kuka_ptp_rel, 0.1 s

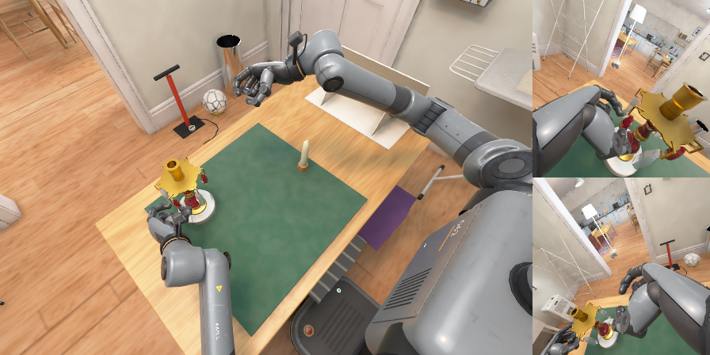R joints 45 51 -24 112 66 -59 87, 641 -65 337, 4 87 -50, 98 -13 -16, 10, tips 17 27 108, 26 65 109, 6 43 75, -13 40 66. L joints 10 49 -22 117 19 -48 113, 636 212 149, 49 -70 -51, -75 -64 15, 11, tips 17 -27 108, 26 -65 109, 6 -44 75, -13 -40 67. Torso joints 671. Camera 240 243 762, 39 -37 -84, -72 -70 -3

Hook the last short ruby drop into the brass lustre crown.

R: GRIP(10.5)
L: PTP_REL {A1 2.57, A2 4.36, A3 -1.68, A4 -1.75, A5 11.23, A6 4.36, A7 -7.77}
L: GRIP(10.4)
